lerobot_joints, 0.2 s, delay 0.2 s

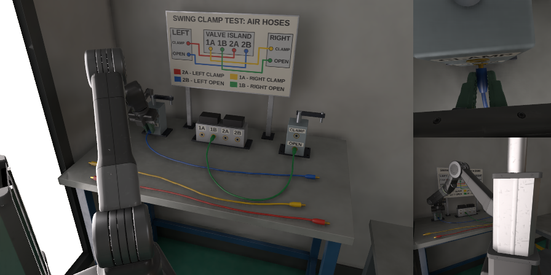R joints -73 58 59 -19 42 43, 373 665 895, 31 28 -91, 67 -74 0, 15. Torso joints 445. Base. Camera -45 -547 1562, 43 76 -49, 86 -50 -2
{"j1.pos": -73.4, "j2.pos": 58.5, "j3.pos": 59.4, "j4.pos": -19.2, "j5.pos": 42.3, "j6.pos": 43.5, "grip.pos": 13, "t1.pos": 445.0, "forward.pos": 0.0, "left.pos": 0.0, "turn_left.pos": 0.0}

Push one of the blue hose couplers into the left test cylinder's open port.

{"j1.pos": -72.9, "j2.pos": 60.1, "j3.pos": 56.0, "j4.pos": -18.5, "j5.pos": 43.7, "j6.pos": 42.2, "grip.pos": 0, "t1.pos": 444.9, "forward.pos": -0.1, "left.pos": -0.2, "turn_left.pos": 0.0}
